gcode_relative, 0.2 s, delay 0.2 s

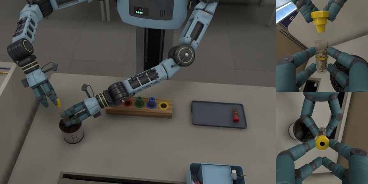R 602 -299 212, 41 52 -75, 71 34 62, 18, tips 19 -17 130, 19 17 131, -19 5 125, -19 -5 126. L 621 -236 155, 57 -79 -22, -69 -32 -65, 17, tips 19 16 130, 19 -17 131, -19 -17 131, -19 16 130. Base. Camera 1200 158 1052, -64 -13 -75, -20 98 0

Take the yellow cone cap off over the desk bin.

T1 G91 G1 X-9.3 Y-6.5 Z2.7 A0.3 B2.7 C-6.1 S3.2
T2 G91 G1 X0.0 Y0.0 Z0.0 A14.9 B-17.9 C-7.6 S2.3
